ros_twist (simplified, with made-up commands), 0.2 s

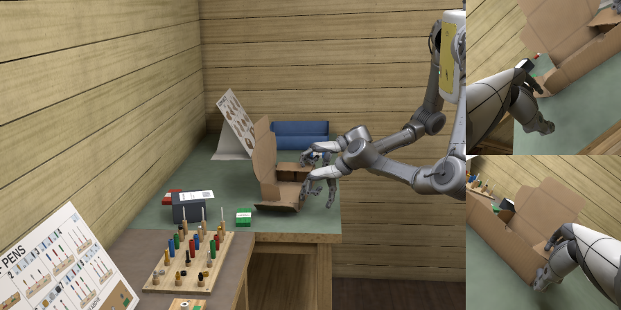R 571 -164 60, 50 10 -86, 85 16 51, 28, tips 15 20 122, 16 82 123, 7 47 80, -11 43 71. L 541 140 51, 20 -3 -98, -97 15 -20, 47, tips 12 -7 134, 16 -95 136, 7 -47 80, -11 -43 71. Base. Camera 500 1900 720, 17 -95 -27, -99 -16 -5

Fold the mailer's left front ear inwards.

right_twist: {linear: {x: 0.000, y: 0.000, z: 0.000}, angular: {x: 0.00, y: 0.00, z: 0.00}}
right_gripper: {position: 0.025}
right_thumb: {thumb_x: 0.000, thumb_y: 0.000, thumb_z: 0.000}
right_index: {index_x: 0.000, index_y: 0.000, index_z: 0.000}
right_middle: {middle_x: 0.000, middle_y: 0.000, middle_z: 0.000}
right_ring: {ring_x: 0.000, ring_y: 0.000, ring_z: 0.000}
left_twist: {linear: {x: 0.026, y: -0.028, z: -0.020}, angular: {x: 0.00, y: 0.00, z: 0.00}}
left_gripper: {position: 0.047}
left_thumb: {thumb_x: 0.000, thumb_y: 0.000, thumb_z: 0.000}
left_index: {index_x: 0.000, index_y: 0.000, index_z: 0.000}
left_middle: {middle_x: 0.000, middle_y: 0.000, middle_z: 0.000}
left_ring: {ring_x: 0.000, ring_y: 0.000, ring_z: 0.000}
cmd_vel: {linear: {x: 0.000, y: 0.000}, angular: {z: 0.00}}
